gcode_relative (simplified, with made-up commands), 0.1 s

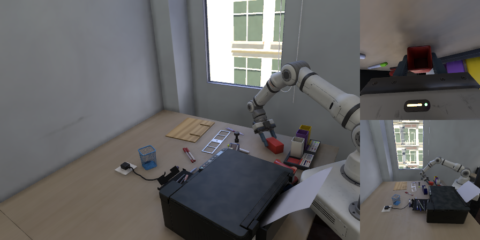R 555 65 26, -71 -5 -70, 7 -100 0, 50. Base. Camera -523 786 785, 88 -19 -43, -26 -96 -9

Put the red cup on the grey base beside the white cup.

G91 G1 X0.2 Y-0.1 Z10.2 A-0.8 B-0.8 C-1.0 S46.4
